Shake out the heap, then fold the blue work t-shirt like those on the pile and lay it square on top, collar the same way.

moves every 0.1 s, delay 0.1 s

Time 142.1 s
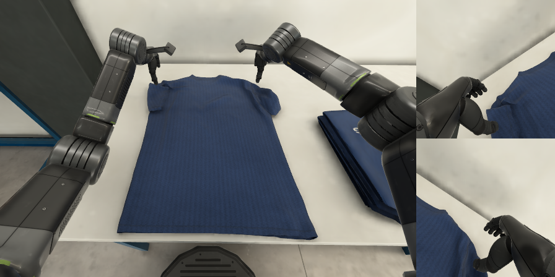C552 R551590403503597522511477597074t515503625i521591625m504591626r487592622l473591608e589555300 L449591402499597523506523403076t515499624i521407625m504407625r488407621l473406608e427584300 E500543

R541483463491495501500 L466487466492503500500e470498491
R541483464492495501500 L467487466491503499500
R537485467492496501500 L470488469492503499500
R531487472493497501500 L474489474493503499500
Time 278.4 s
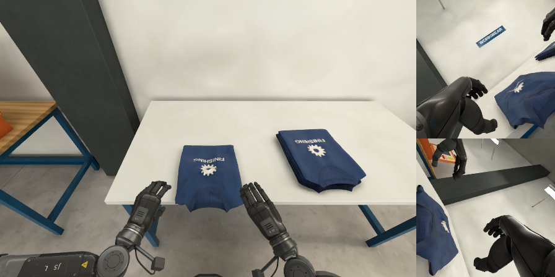C543 R536636322495542590444424533063t515508624i521585626m504585625r488586621l472588609e617608233 L463639324521569569480572434063t515492624i521415626m504414625r487414621l472412610e376593261 E500543

R499504496489502522500
R499503497491502520500
R499503497492502517500 L500500501
R499503497494502515500
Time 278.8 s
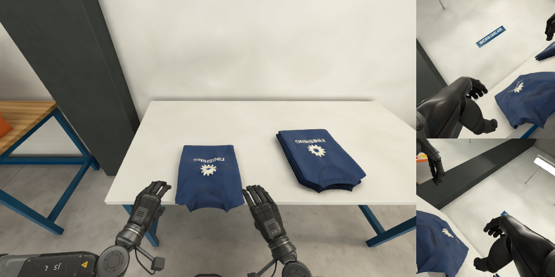C543 R535638320484551584469416545063t515508624i521585626m504585625r488586621l472588609e616610231 L463639324521569569480572434063t515492624i521415626m504414625r487414621l472412610e376593261 E500543

R499502498495502512500
R500501499496501509500
R500501500497501506500
hold
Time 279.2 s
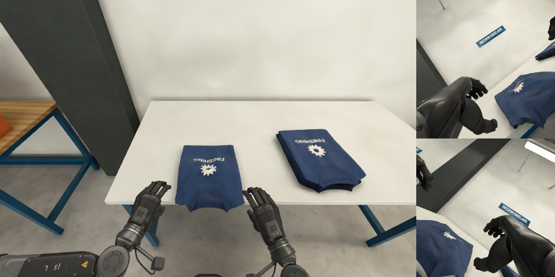C543 R534639319477554581483416551063t515508624i521585626m504585625r488586621l472588609e615611230 L463639324521569569480572434063t515492624i521415626m504414625r487414621l472412610e376593261 E500543

hold
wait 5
R500503501t500496500i500504500m500504500r500504500l501500500 L501503499t500503500i500496500m500496500r500496500l500497499
R500508500t500490500i500510500m500510500r500510500l501505499 L502508498501500500500t500509500i500491500m500491500r500491500l500492497
R500515499t500488500i500512500m500512500r500511500l501508497 L503516496502499499500t500512500i500488499m500488500r500489500l500490496e507511502
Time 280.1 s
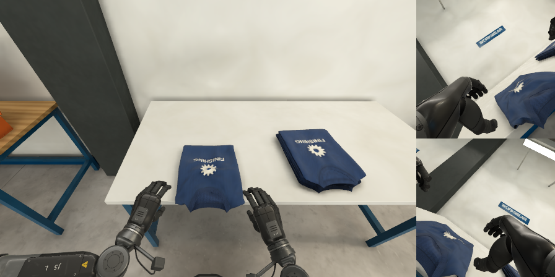C543 R534640319477554581485416552065t515507624i521587626m504586625r488587621l472588609e614611229 L463640324521569569480572434064t515493624i521413626m504413625r487413621l472411609e376593261 E500543

R500521498r500508500l500507497 L504522494504499499500r500492500e510515501
R499528497r500504500l499506498 L506528491505499498500i500496500r500496500e514521500
R499533496 L507533489506499498500e517525497
R498536496 L508536489507499498500e520527497
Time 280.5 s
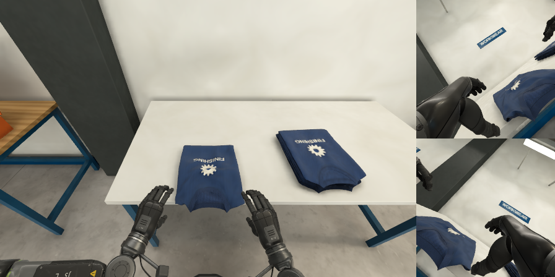C543 R534646318477554581485416552088t515496624i521598626m504598625r488598622l473596606e612613229 L464646322521566572481575436087t515504624i521402625m504402625r487402622l472402606e380599261 E500543

R498535497499500501500 L508536490507500498500e522527497
R497533500 L508535493506500499500e522525498
R497530504 L508532498505499499500e522523500
R496524511 L509525506504499499500
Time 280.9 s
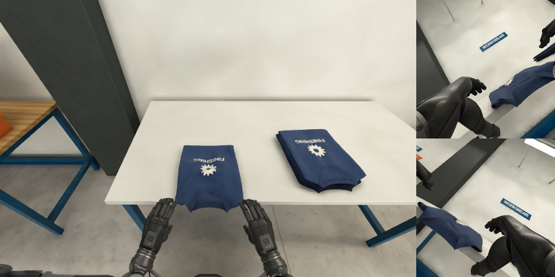C543 R533661316476554581486416552089t515495624i521599626m504598625r488599622l472599605e607618230 L467661317523558578484581444088t515505624i521402625m504402625r487401622l472401605e388609260 E500543

R494519517 L509519515
R493512522 L508512521501500500500
R492507523 L507507523
R494503519 L505503519
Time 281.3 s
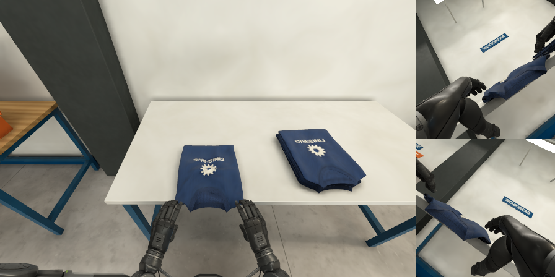C543 R531669322476554581486416552089t515495624i521599626m504598625r488599622l472599605e601622234 L471669322523555581485584448088t515505624i521402625m504402625r487401622l472401605e395615262 E500543

R496502513 L504501513
R498500507 L502500506
hold
L500500501
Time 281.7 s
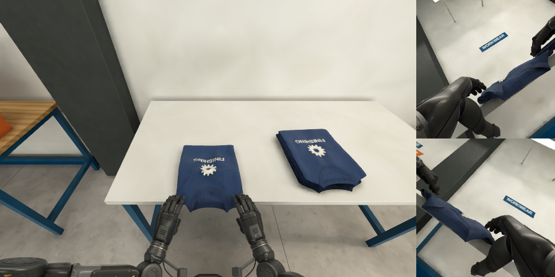C543 R529670327476554581486416552089t515495624i521599626m504598625r488599622l472599605e599624238 L473670327523554581485584448088t515505624i521402625m504402625r487401622l472401605e398616264 E500543

hold
hold
R500500502 L500499502
R500500504 L501499504
R499500506 L501500506
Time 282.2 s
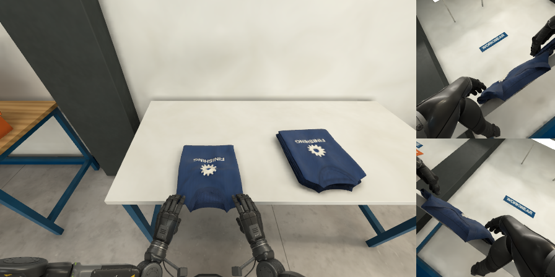C543 R529670328476554581486416552089t515495624i521599626m504598625r488599622l472599605e599624238 L473670327523554581485584448088t515505624i521402625m504402625r487401622l472401605e398616264 E500543

R499500507 L501500507
R499500507 L501500507
R499500506 L501500507
R498500506500500499500 L501500506
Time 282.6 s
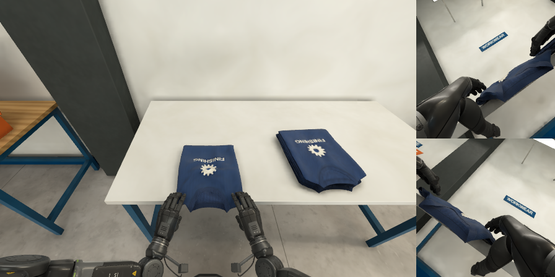C543 R529670330476554581485416552089t515495624i521599626m504598625r488599622l472599605e598624239 L473670330523554581485584448088t515505624i521402625m504402625r487401622l472401605e398616265 E500543

R498500506 L501500506
R499500506 L501500506
R499500506 L501500507
R499500507 L501500507
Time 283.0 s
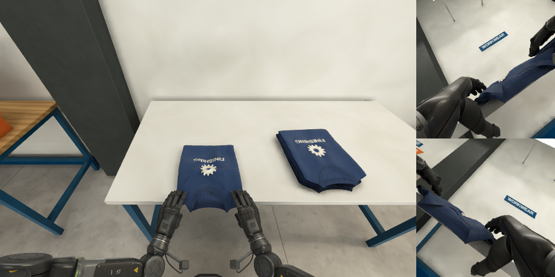C543 R528670332477554581485416552089t515495624i521599626m504598625r488599622l472599605e597625240 L474670332523554581485584448088t515505624i521402625m504402625r487401622l472401605e399616266 E500543

R499501507 L501500507500500499500
R499501506 L501500506
R499501506 L501500506
R499500506 L501500506
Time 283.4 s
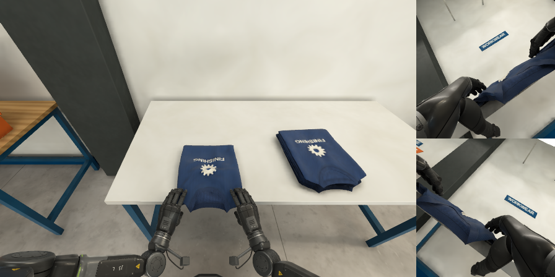C543 R528671335477554581485416552089t515495624i521599626m504598625r488599622l472599605e596625242 L474671335523554581486584448088t515505624i521402625m504402625r487401622l472401605e400616267 E500543

R499500506 L501501507
R498500506 L501501507
R498501506 L501501506
R499501506 L501501506
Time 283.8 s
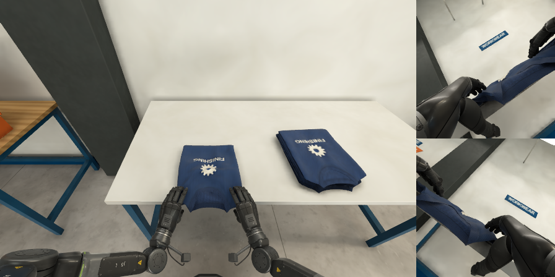C543 R527671337477554581485416552089t515495624i521599626m504598625r488599622l472599605e595626243 L474671337523554581486584448088t515505624i521402625m504402625r487401622l472401605e401617268 E500543

R499501506 L502501506
R499501506 L502501506
R498501506 L502501506e504499506
R499501506 L501501506
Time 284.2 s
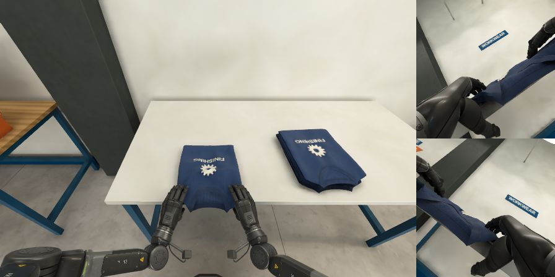C543 R527672339477554581485416552089t515495624i521599626m504598625r488599622l472599605e594626245 L475672339523554581486584448088t515505624i521402625m504402625r487401622l472401605e403617269 E500543

R499501507 L501500506
R499501506 L501501506
R498501506 L501501506
R499501505 L501501505
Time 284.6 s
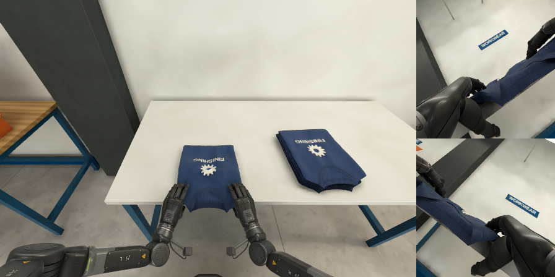C543 R526672342477554581485416552089t515495624i521599626m504598625r488599622l472599605e592626247 L475672342523554581486584448088t515505624i521402625m504402625r487401622l472401605e404617270 E500543

hold
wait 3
L500500501
hold
R500500500
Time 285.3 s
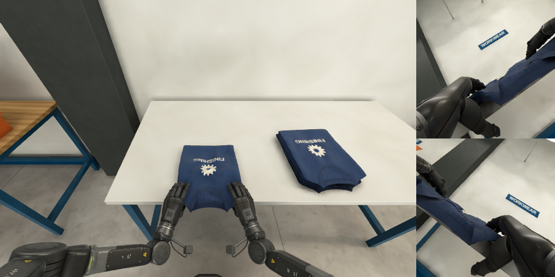C543 R526673343477554581485416552089t515495624i521599626m504598625r488599622l472599605e592627248 L476673343523554581486584448088t515505624i521402625m504402625r487401622l472401605e405617271 E500543

R500501500 L500501500
R500502500
R500502501 L500503499
R499503501 L500503500
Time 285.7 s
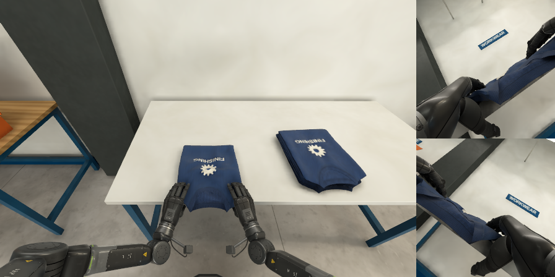C543 R526673343477554581485416552089t515495624i521599626m504598625r488599622l472599605e592627248 L476673343523554581486584448088t515505624i521402625m504402625r487401622l472401605e405617271 E500543

R499503500 L500504500
R499503500 L500503500501500501500
R500503500 L500504500
R500504500 L500504500
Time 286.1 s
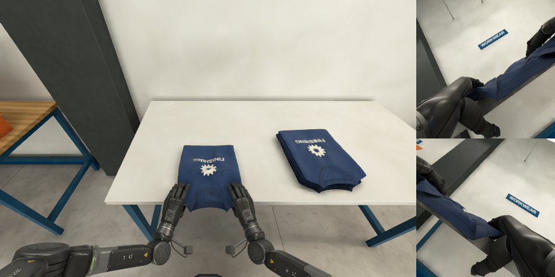C543 R526674343477554581485416552089t515495624i521599626m504599625r488599622l472599605e591627248 L476674343523554581485584448089t515505624i521401625m504401625r487401621l472401605e406618271 E500543

R500504500i500499499 L500504500
R499504500500500500500 L500504500m501501501
R500503500m501499500 L500503500
R500503499 L500503500
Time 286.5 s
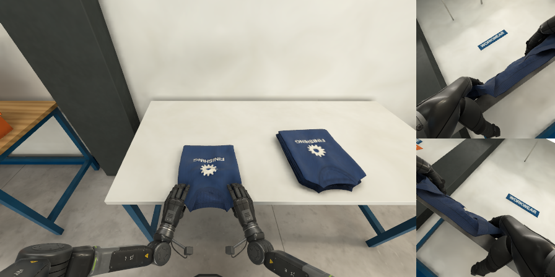C543 R526676343477554581485416552090t515495624i521600625m504599625r488599622l472599605e590627249 L476676343523553581485585449090t515505624i521400625m504400625r487401621l472401605e407619271 E500543

R500499500i500497501 L500499500i499503500m500503500
hold
Ri500496501 Li500504501m500504500
R500501500500500500500i500497501m500498500
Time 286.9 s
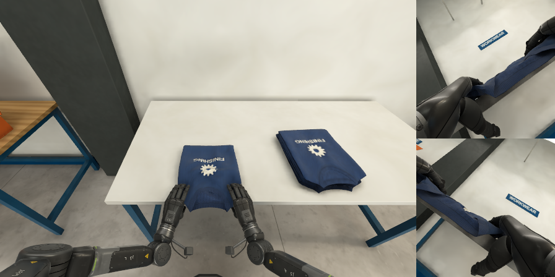C543 R526676343477554581485416552090t515495624i521600625m504599625r488599622l472599605e590627249 L476676343523553581485585449089t515505624i521400625m504400625r487401621l472401605e407619271 E500543

Ri500497501
Ri500496501 Li500503501
hold
R500500500 Li500504501m500503501
R500500499m500498500 L500501499
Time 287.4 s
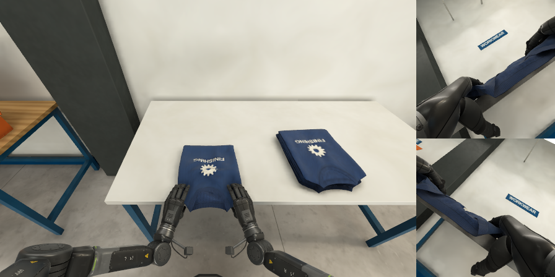C543 R526676343477553581485416551089t515495624i521599625m504599625r488599622l472599605e590627249 L476676343523553581485585449089t515505624i521401625m504401625r487401621l472401605e407619271 E500543

R500500497 L500501498
R500501495m500498501 L500501495m500503500
R500501493 L500501493m500504500
R500501491i501496501 L500501491
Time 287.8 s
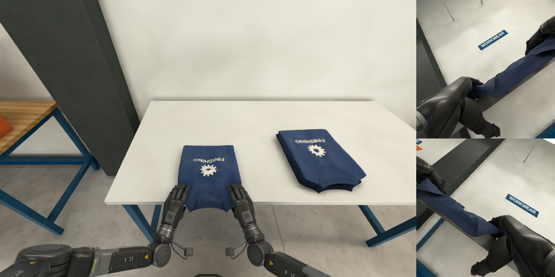C543 R526676342477554581485416551089t515495624i521599625m504599625r488599622l472599605e590627248 L476676342523553581485585449089t515505624i521401626m504401626r487401621l472401605e407619270 E500543

R500500490m500497500 L500501490
R501500489 L500501489
R500501489 L500501489
R500501489i500496501 L500501489499500500500i500504500
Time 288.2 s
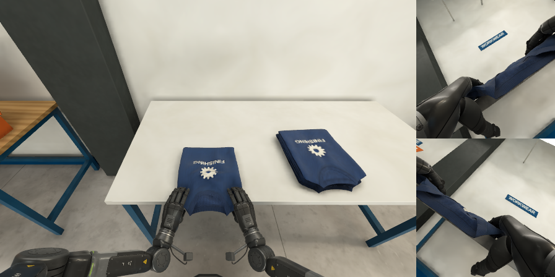C543 R526675338477554581485416551088t515495624i522598625m504598625r488599622l472599605e591627246 L476676338523553581485585449088t515505624i521401626m504401626r487401621l472401605e406619269 E500543

R500501490 L500501489m500504499
R501501490 L500501490
R500501490i499496501 L500501489
R500501489m500498500 L500501489i500503501
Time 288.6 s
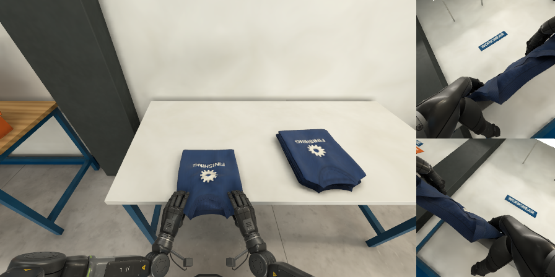C543 R526676334477553581485415551089t515495624i522598626m504598625r488599622l472599605e592627244 L476676334523554581486584448088t515505624i521402625m504402625r487401621l472401605e405619267 E500543

R500501490 L500501490
R501501491 L500501492m501503501
R500501493 L500501493
R500501495 L500501495
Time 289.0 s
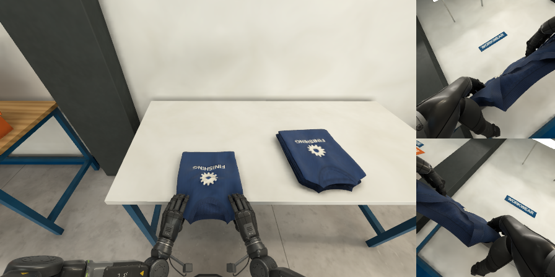C543 R526676331477553581485416551089t515495624i521599626m504598625r488599622l472599605e593627242 L476676331523554581485584448088t515505624i521401625m504402625r487401621l472401605e404620265 E500543

R500501497 L500501497
R500501499499499500500
Ri500496500 Lm500503500
hold
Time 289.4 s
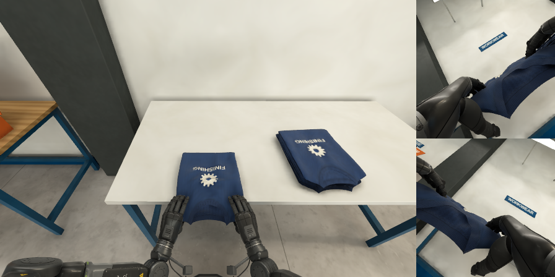C543 R526676329476554581485416552089t515495624i521599626m504598625r488599622l472599605e594627241 L476676330523554581486584448088t515505624i521401625m504402625r487401621l472401605e404620265 E500543

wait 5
Ri501496501m500499500 Lm499503500
hold
Lm500503501
hold
hold
Rt500502500i500496501m500497500r500498500 Lt500498500i500504501r500502500l500501501
R500500500t500505501m500498500r500493500l500496502 L500500500t500495501i500503501m500501500r500506500l500504502
R500499500t500502500i500497500m500498500r500498500l500501500 L500499500t500497500i500503500r500502500l500501501
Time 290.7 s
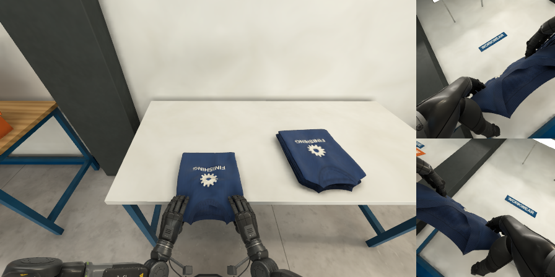C543 R526676329476554581485416552087t515496624i521599625m504598625r488598621l472599605e594626241 L476676329523554581485584448087t515503624i521402625m504401626r487402621l472402606e404620265 E500543

R500498500t500502500i500498500m500499500r500496500l501497501 L500498500t500497500i500501500m500500499r500503500l500502501
R500498500t500509501i500494501m500497500r500497500l501496502 Lt500491501i500505501m500502500
R500498500t500503500i500494500m500495500l500498501 L500498500t500498500i500505500m500504500r500503500l500501501
R500498501t500502499i500494500m500495500r500496500l499499501 L500498500499500500500t500498500i500505500m500505500r500504500l500503501
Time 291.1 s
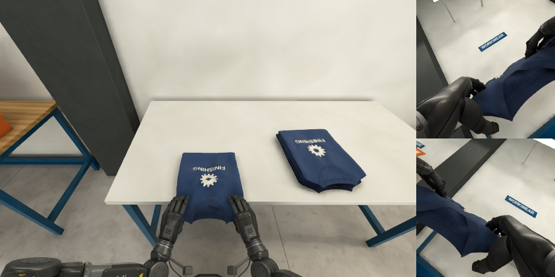C543 R526675329476554581485416552079t515503625i521596625m504597625r488594621l473593608e594626241 L476675329523554581485584448079t515496625i521403626m504402625r487405621l472405607e403619264 E500543

R500498501t500500499i500495500m500495500 L500497500i500504500m500505500
R500497500t500503500m500497500r500495500l500496501 Lt500498499i500506500m500505500r500504500l500503501
Rt500514500i500490501m500494500r500495500l500496501 L500498501i500506500m500505500
R499498500t500504500i500494500m500495500 L501498500t500497500i500506500m500505500r500504500l501503501
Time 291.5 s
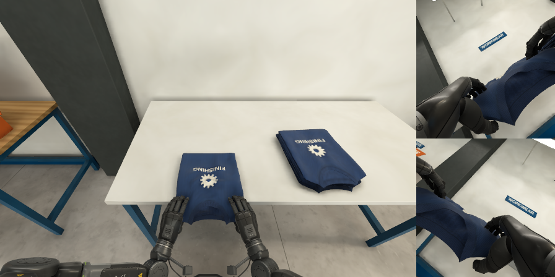C543 R526674329476554581485416552073t515505625i521592625m504593625r488590621l472590609e595626240 L476674329523554581485584448073t515495624i521408625m504407625r487410621l472409608e402619264 E500543

R499498501i500495500m500495500 L501498500i500506500m500505500
R499498500t500507499i500494500r500495500l500496500 L501498500t500496500i500506500m500505500r500504500l500503500
R499498501t501519498i499490500m500494500 L500498501m500505500
R499498501t502526496i499486499m500492499r500496500l500497500 L500498502t500496500i500506500m500505500r500504500l500503500
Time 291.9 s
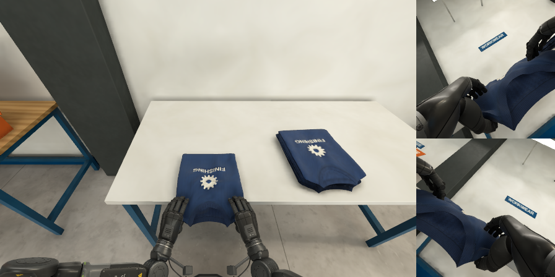C543 R526673329476554581485416552058t515514624i521587625m504587625r488585621l472586609e595626240 L476673329523554581485584448065t515492624i521413625m504412625r487414621l473413609e402619264 E500543

R500498502t501518497i500486499m500491499r500494500l500495500 L500498502m500505500
R500499502t500507498r500493500l500494500 L501498502t500496500i500506500m500505500r500504500l500504500
R500499502t499496501i500494500m500496500r500496500l500496500 L501498502m500505500
R499499502t499487503i500498500l500499500 L501498503t500494500m500502500r500505500l500504500
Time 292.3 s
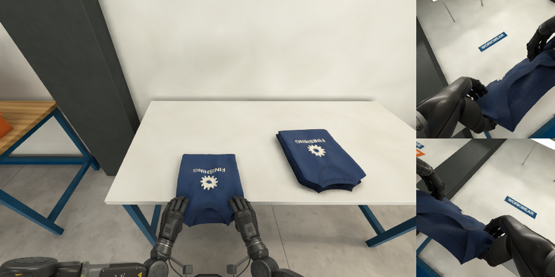C543 R525672330476554581485416552030t516534621i521578625m504580624r488578621l472580609e595626240 L476672329523554581485584448056t515488624i521417625m504416625r487418621l473417609e402619265 E500543

Rt499483503i500500501m500499501r500501500l500501500 L500498502t501483498i500510500m500505499r500505500l500504500
R500499502t499489502i500498500m500497501r500498500l500499500 L500498502t502472494i500516498m500508498
R500498502m500496501 L500498502t502473493i500517497m500510498r500505500l500504500
R499498503t500501500i500496500m500497500l500497500 L500498502t501484495i499515497m500510499r500507500l500506500
